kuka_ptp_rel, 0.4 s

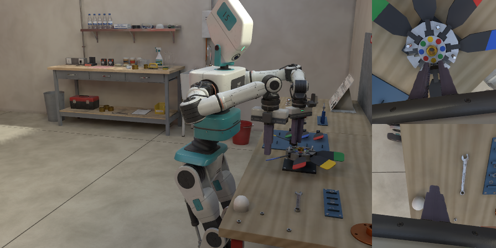R joints 84 74 -66 106 -86 109 -57, 405 -399 184, 0 0 -100, 100 -1 0, 0. L joints 99 13 -97 91 -81 85 40, 441 6 116, 0 0 -100, -59 -80 0, 20. Torso joints 352. Base. Camera 730 -1723 651, -44 86 -26, 89 45 -1

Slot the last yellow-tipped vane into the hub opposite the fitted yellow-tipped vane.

R: GRIP(0.5)
L: PTP_REL {A1 -0.74, A2 -0.08, A3 -0.52, A4 -0.13, A5 -0.70, A6 -0.67, A7 -0.06}
L: GRIP(0.0)
